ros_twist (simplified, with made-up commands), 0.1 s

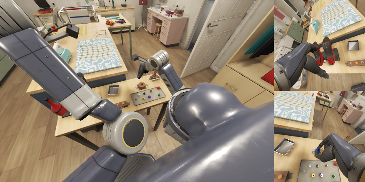R 469 -376 173, 21 26 -94, 79 -62 0, 7, tips 15 31 124, 15 61 125, 7 45 63, -10 42 57, -22 41 51. L 495 -13 344, 0 0 -100, -100 0 0, 96, tips 15 12 123, 21 -106 124, 4 -106 125, -13 -107 122, -28 -104 102. Camera 93 -51 598, 50 -41 -76, -63 -77 0

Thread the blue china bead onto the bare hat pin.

right_twist: {linear: {x: 0.037, y: -0.135, z: 0.071}, angular: {x: 0.00, y: 0.00, z: 0.00}}
right_gripper: {position: 0.000}
right_thumb: {thumb_x: 0.000, thumb_y: 0.000, thumb_z: 0.000}
right_index: {index_x: 0.000, index_y: 0.000, index_z: 0.000}
right_middle: {middle_x: 0.000, middle_y: 0.000, middle_z: 0.000}
right_ring: {ring_x: 0.000, ring_y: 0.000, ring_z: 0.000}
right_little: {little_x: 0.000, little_y: 0.000, little_z: 0.000}
left_twist: {linear: {x: 0.000, y: 0.000, z: 0.000}, angular: {x: 0.00, y: 0.00, z: 0.00}}
left_gripper: {position: 0.096}
left_thumb: {thumb_x: 0.000, thumb_y: 0.000, thumb_z: 0.000}
left_index: {index_x: 0.000, index_y: 0.000, index_z: 0.000}
left_middle: {middle_x: 0.000, middle_y: 0.000, middle_z: 0.000}
left_ring: {ring_x: 0.000, ring_y: 0.000, ring_z: 0.000}
left_little: {little_x: 0.000, little_y: 0.000, little_z: 0.000}
